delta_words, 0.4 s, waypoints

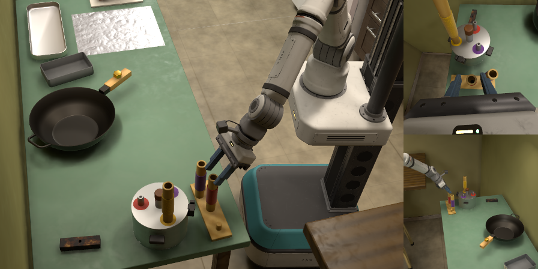R 84 1081 885, -52 82 -23, -41 -1 91, 44. Camera 1250, 3 72 69, 100 -5 0

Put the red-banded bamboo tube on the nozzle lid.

R left 1 down 29 away 1
